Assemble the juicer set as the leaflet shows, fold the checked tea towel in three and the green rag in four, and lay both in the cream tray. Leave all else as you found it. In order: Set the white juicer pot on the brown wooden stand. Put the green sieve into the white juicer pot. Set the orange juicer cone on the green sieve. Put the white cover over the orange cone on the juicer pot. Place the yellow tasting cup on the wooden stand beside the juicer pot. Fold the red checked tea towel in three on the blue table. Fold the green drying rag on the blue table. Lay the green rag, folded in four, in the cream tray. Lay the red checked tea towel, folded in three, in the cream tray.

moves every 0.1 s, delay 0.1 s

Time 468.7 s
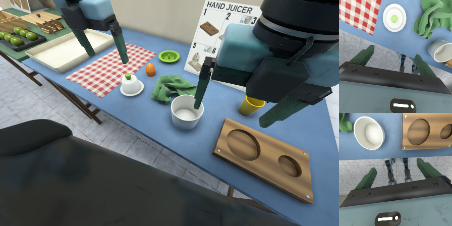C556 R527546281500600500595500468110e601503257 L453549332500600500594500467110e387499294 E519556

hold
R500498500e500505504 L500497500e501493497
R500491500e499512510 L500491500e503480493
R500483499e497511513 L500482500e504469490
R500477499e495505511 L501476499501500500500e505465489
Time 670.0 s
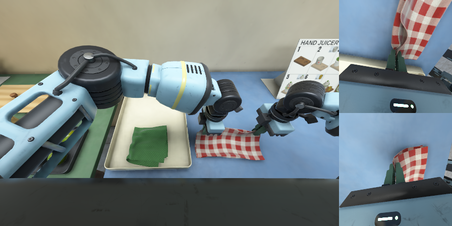C554 R590606307500600500500500400005e642543249 L537607307500600501499501400004e462535299 E500554

R489456512 L490455511499500500500
R486460518e491486522 L486459517
R482463522 L482461522
R480466524 L479465524
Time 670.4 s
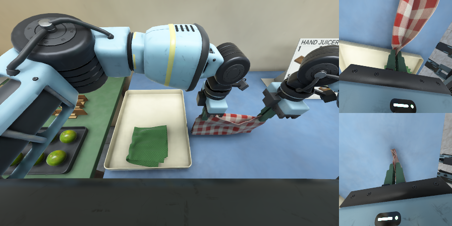C554 R584587314501600500499500400005e638537258 L531588314500600500499500400004e455524299 E500554

R479470524 L479469523
R484478518 L484478518e489488499
R490486512 L489485512
R495493506 L495492506
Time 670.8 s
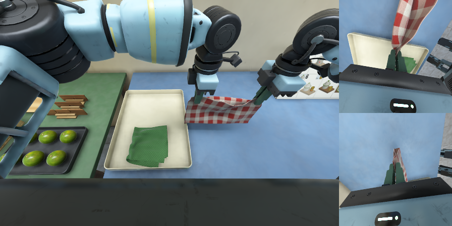C554 R577577322501600500499500400005e632532268 L524577322500600500499500400004e450520299 E500554

R498498503 L499497502
L500500501
hold
R500500500
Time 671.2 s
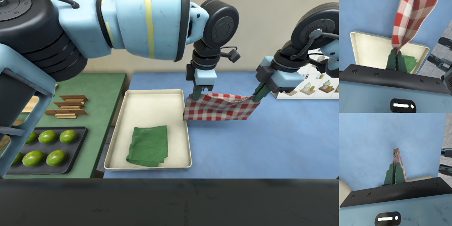C554 R576577322501600500499500400005e631532268 L523576322500600500499500400004e449519299 E500554

hold
hold
hold
hold
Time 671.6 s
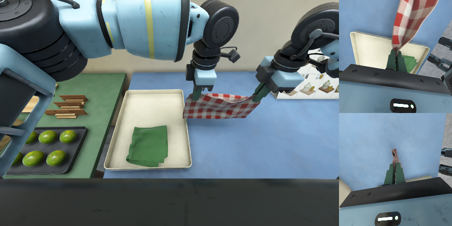C554 R576577322501600500499500400005e631532268 L523576322500600500499500400004e450519299 E500554

R488500507502499500500 L488500507502500500500
R475500516504499500500 L474500515504500500500
R464500523506500500500 L461501522506499500500
R457500527508500500500e474494528 L455501527508499500500e461495500
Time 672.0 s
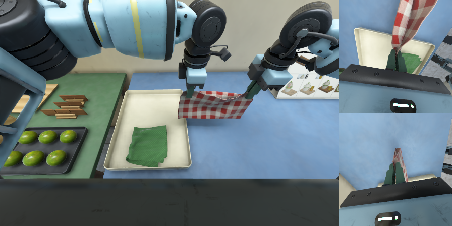C554 R567577328501600506500506400005e625532275 L513577328500600505500505400004e440519300 E500554

R454500528508499500500e470493529 L452501528508500500500e459495498
R454500529508499500500e468495528 L452500528508500500500e459497496
R455501529508499501500 L452501528508499501500e462500495
R455500529509499500500 L452501528508499501500e462502493
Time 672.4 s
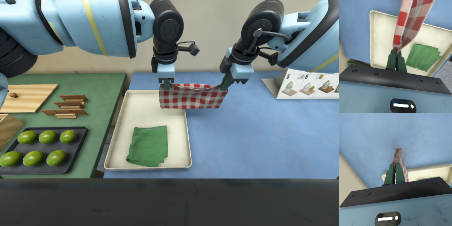C554 R546577341500599517501517401005e611530288 L492577340500598518500518402004e422518298 E500554

R455500529509500500500 L452500528508499500500e464502492
R454500529509499500500 L452500527508499500500e466503491
R454499529509499500500 L452500528508499501500e468502489
R456501529509499500500 L453502528508500501500e471503489
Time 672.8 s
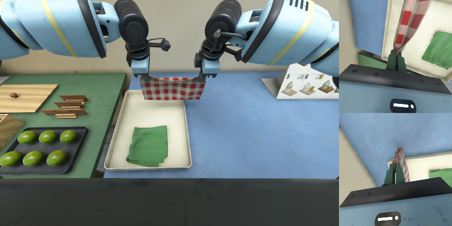C554 R526577353500596529502529404005e593529297 L471577352499596529501529404004e407519294 E500554

R459506528508500500500 L456506527507500500500
R463513527506500500500 L461513525506499500500
R470523524504500500500 L468524522
R479531519 L477530518
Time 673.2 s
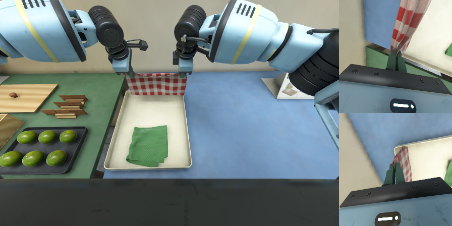C554 R509582364499593536502536407005e575532302 L454583363499593537502537407004e398524291 E500554

R489535506 L487534506
R496534493 L494534493e493511498
R500532483 L498532482
R502530478 L500529478
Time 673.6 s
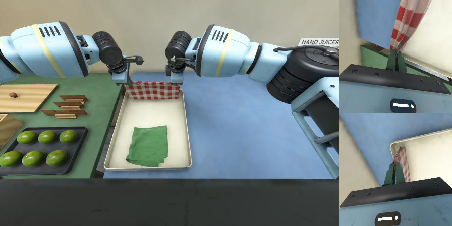C554 R505597362499593537502537407005e573539303 L450598362499593537502537407004e395530290 E500554

R502529475 L500528475
R501525473 L500525473
R501523472 L500523471501500501500
R501520472 L500520472
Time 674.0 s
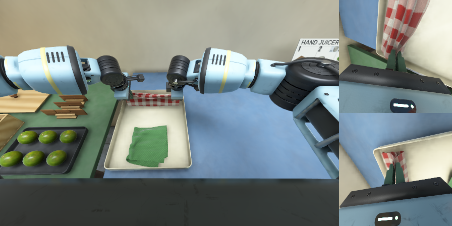C554 R506608350499593537502537407005e578545302 L451609350499593538502538407004e390535288 E500554

R501518473 L500518473e492506495
R501517474 L500517474e494504496
R501514477 L500514477e494504496
R500511480 L499511481
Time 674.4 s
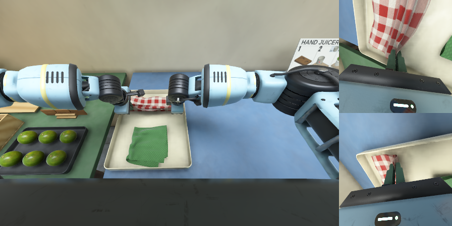C554 R506615339499593537502537407005e581548301 L451616338499593538502538407004e387537286 E500554

R500507488 L499506489
L500503496
hold
hold
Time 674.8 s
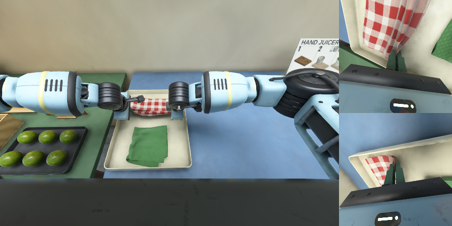C554 R506617336499593537502537407005e581549301 L451618335499593538502538407004e386538285 E500554

hold
R500499500501500500539 L499500500500500500540
hold
hold
hold
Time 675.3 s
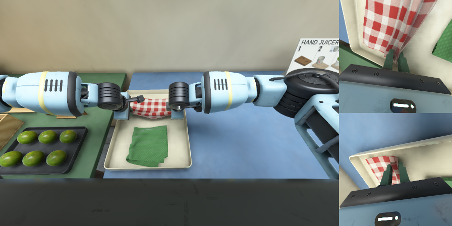C554 R506617336499593537502537407033e581549301 L451618335499593538502538407028e386538285 E500554

hold
hold
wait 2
R500497499 L500496499
R500489495 L500488494
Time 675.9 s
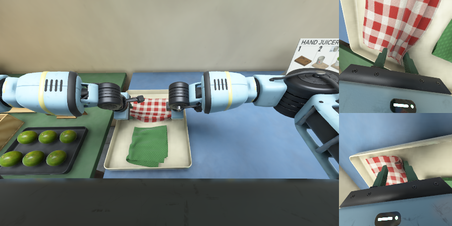C554 R506617336499593537502537407044e581549301 L451617335499593538502538407044e386538285 E500554

R500481491498500500500 L500481491498500500500
R500479491494500500500e502485500 L501480492494500500500
R500480494490500500500 L501480494490500500500
R501479496486500499500 L500479496486500499500
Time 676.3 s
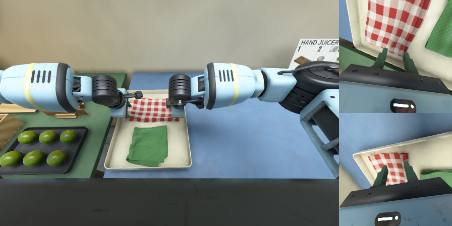C554 R506608333499595530502530405044e582544302 L451609332499595530502530405044e385534284 E500554

R501479496483500499500 L500478496483500499500
R503478495482500500500 L499476494483500500500
R508477491484500500500 L496475491485500500500e503487501
R518474488490500500500e504496500 L491471486488500499500e495486493
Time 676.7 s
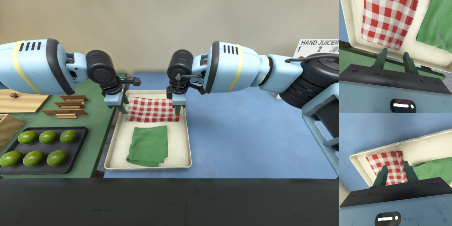C554 R508598330500600505502505400044e582540301 L450599329500600506502506400044e387528284 E500554

R527472485495500500500e527485492 L485467481493500500500e487486486
R535473481 L479466476497500500500e479487478
R539476479 L475468473e475490473
R540476479 L475468473e474491470
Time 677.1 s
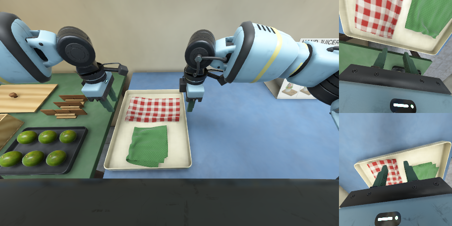C554 R522586322500600501502501400044e596534297 L441584319500600500502500400044e378522275 E500554

R540477480 L477472476
R539477480 L483480482
R535479482499501500500 L489487488500501501500
R526485487 L495493494
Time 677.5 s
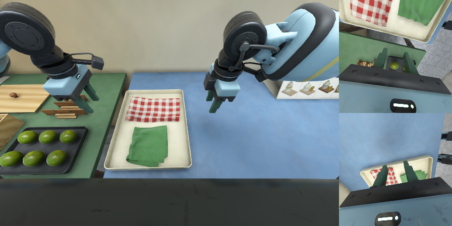C554 R539577314499600501502501400044e612530287 L434575311500600500501500400044e371521266 E500554

R517491492
R508496496
hold
hold
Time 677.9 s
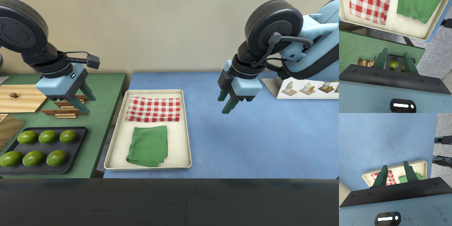C554 R544574312500600500502500400044e616529284 L433574311500600500501500400044e371521265 E500554

hold
hold
hold
hold
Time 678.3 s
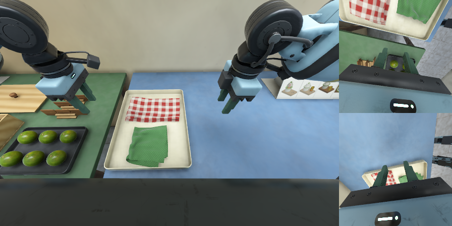C554 R544574312500600500501500400044e616529284 L433574311500600500501500400044e371521266 E500554

hold
hold
hold
hold
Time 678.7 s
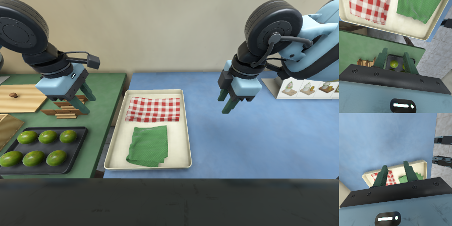C554 R544574312500600500501500400044e616529284 L433574311500600500501500400044e371521266 E500554

done
